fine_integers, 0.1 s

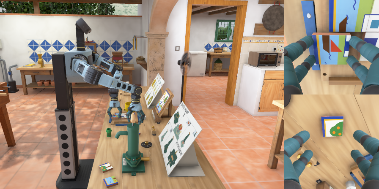R 463 -352 111, 0 0 -100, -85 53 0, 67, tips 19 -41 131, 19 41 131, -19 42 131, -19 -41 131. L 305 -69 36, 0 1 -100, 100 0 0, 52, tips 19 34 131, 19 -35 131, -19 -35 131, -19 34 131. Base. Camera 408 -1709 706, 7 96 -29, 100 -7 1
46282,-35165,11075,-15261,27458,26,6667,1857,-4145,13097,1857,4142,13098,-1857,4170,13099,-1857,-4147,13105,30485,-6850,3618,-22151,-22223,-98,5214,1857,3362,13050,1857,-3471,13087,-1857,-3471,13099,-1857,3370,13085,0,0,0

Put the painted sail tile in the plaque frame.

46289,-35158,11077,-15265,27464,11,6719,1857,-4145,13096,1857,4109,13098,-1857,4140,13142,-1857,-4178,13105,30520,-6859,2967,-22168,-22232,-103,3719,1857,2223,12869,1857,-1770,12808,-1857,-1753,12777,-1857,1723,12800,-4,-10,0
